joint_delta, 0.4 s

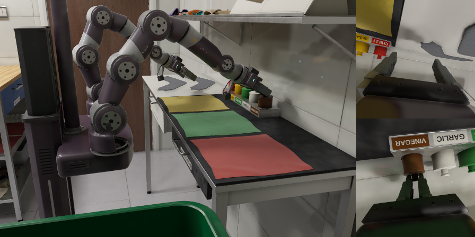R joints -4 21 5 99 0 -4 -1, 645 -142 940, 85 6 -52, -9 100 -2, 18. L joints 13 -19 32 116 -9 -4 8, 480 283 935, 80 17 -58, -21 98 0, 94. Torso joints 487. Base. Camera 1 -1149 1208, 27 91 -31, 96 -29 0

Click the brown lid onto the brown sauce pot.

R499508492484499546506482 L500499499499501503499500 B500500500
